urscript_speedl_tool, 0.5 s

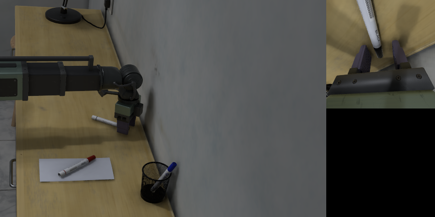R 19 960 1422, 4 100 -1, 33 0 94, 47. Camera 1725, 8 52 85, 99 -15 0

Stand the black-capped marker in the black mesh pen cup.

speedl(in_tool([0.004, -0.004, -0.003, 0.00, 0.00, 0.00]), a=5)
rq_move(175)
